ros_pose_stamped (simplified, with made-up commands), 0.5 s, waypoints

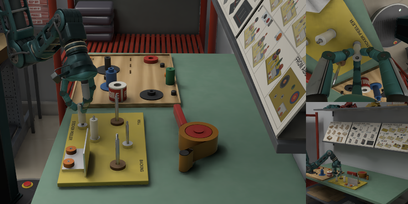R 411 -149 86, -1 0 -100, -74 67 1, 16, tips 0 -16 152, 15 8 152, -14 8 152. Base. Camera 1012 -1202 688, -31 84 -44, 94 35 1
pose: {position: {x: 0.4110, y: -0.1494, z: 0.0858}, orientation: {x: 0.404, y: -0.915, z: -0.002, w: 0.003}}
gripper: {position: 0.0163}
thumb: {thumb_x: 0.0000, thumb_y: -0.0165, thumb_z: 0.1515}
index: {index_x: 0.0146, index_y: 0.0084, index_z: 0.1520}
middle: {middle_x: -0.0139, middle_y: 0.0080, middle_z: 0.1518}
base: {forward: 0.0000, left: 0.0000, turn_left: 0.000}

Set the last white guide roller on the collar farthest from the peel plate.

pose: {position: {x: 0.4110, y: -0.1494, z: 0.0757}, orientation: {x: 0.404, y: -0.915, z: 0.000, w: 0.001}}
gripper: {position: 0.0013}
thumb: {thumb_x: 0.0000, thumb_y: -0.0120, thumb_z: 0.1495}
index: {index_x: 0.0084, index_y: 0.0043, index_z: 0.1489}
middle: {middle_x: -0.0079, middle_y: 0.0040, middle_z: 0.1493}
base: {forward: -0.0001, left: 0.0000, turn_left: 0.000}
